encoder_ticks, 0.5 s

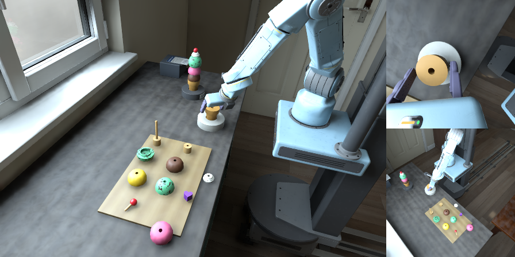R joints -64 35 -38 133 -33 21 -72, 416 126 838, 27 -40 -87, -82 -58 1, 70. Torso joints 459. Camera 302 1021 1398, 19 -78 -60, -96 -28 6
1319,2450,1617,3566,1676,2283,1223,70,459

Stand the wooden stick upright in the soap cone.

1306,2393,1641,3505,1622,2286,1056,57,460
